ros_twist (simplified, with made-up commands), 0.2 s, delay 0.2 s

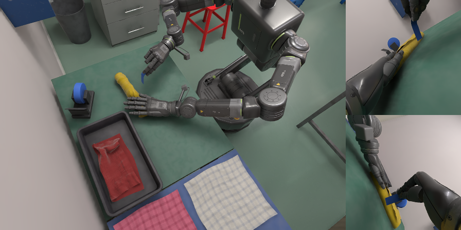R 681 -18 889, 84 10 -54, 37 62 69, 0, tips 15 42 126, 24 46 124, 7 50 127, -10 43 56, -22 42 51. L 747 92 767, 38 -30 -87, -70 53 -49, 30, tips 55 -103 75, 27 -144 97, 4 -153 102, -18 -144 97, -40 -124 84. Base. Camera 920 527 1644, -28 -37 -89, -87 50 7

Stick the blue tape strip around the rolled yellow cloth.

right_twist: {linear: {x: 0.000, y: 0.000, z: 0.000}, angular: {x: 0.00, y: 0.00, z: 0.00}}
right_gripper: {position: 0.000}
right_thumb: {thumb_x: 0.000, thumb_y: 0.000, thumb_z: 0.000}
right_index: {index_x: 0.000, index_y: 0.000, index_z: 0.000}
right_middle: {middle_x: 0.000, middle_y: 0.000, middle_z: 0.000}
right_ring: {ring_x: 0.000, ring_y: 0.000, ring_z: 0.000}
right_little: {little_x: 0.000, little_y: 0.000, little_z: 0.000}
left_twist: {linear: {x: 0.003, y: 0.000, z: -0.004}, angular: {x: 0.00, y: 0.00, z: 0.00}}
left_gripper: {position: 0.032}
left_thumb: {thumb_x: 0.000, thumb_y: 0.000, thumb_z: 0.000}
left_index: {index_x: -0.003, index_y: -0.005, index_z: 0.001}
left_middle: {middle_x: 0.000, middle_y: 0.000, middle_z: 0.000}
left_ring: {ring_x: 0.000, ring_y: 0.000, ring_z: 0.000}
left_little: {little_x: 0.000, little_y: 0.000, little_z: 0.000}
cmd_vel: {linear: {x: 0.000, y: 0.000}, angular: {z: 0.00}}
